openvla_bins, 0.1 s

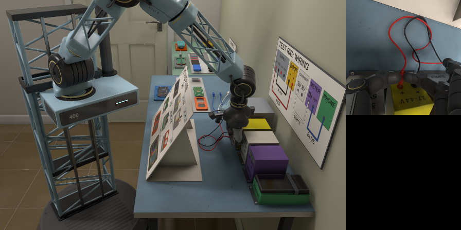R 230 84 1145, 1 69 72, -14 -72 69, 3, tips 0 -17 158, 30 95 176, 0 9 160, -30 95 176. Base. Camera 683, 1 -87 -49

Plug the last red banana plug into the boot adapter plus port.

129 128 128 130 127 127 0 128 128 128 128 128 128 128 128 128 128 128 128 128 128 128
